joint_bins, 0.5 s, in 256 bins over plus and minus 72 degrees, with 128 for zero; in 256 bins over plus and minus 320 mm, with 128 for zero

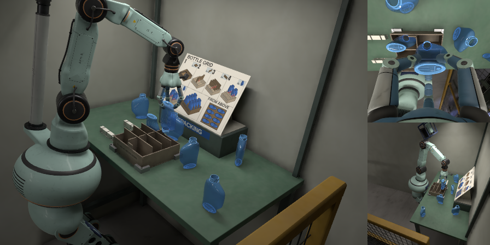R joints 22 -1 113 1 60 98, 343 -144 242, -2 -4 -100, -49 -87 4, 38, tips 0 -27 146, 23 14 146, -25 14 147. Torso joints 268. Base. Camera -571 -1144 805, 64 63 -43, 73 -68 10

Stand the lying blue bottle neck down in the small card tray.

125 137 137 124 110 133 41 128 128 128 128 128 128 128 128 128 128 128 128 128
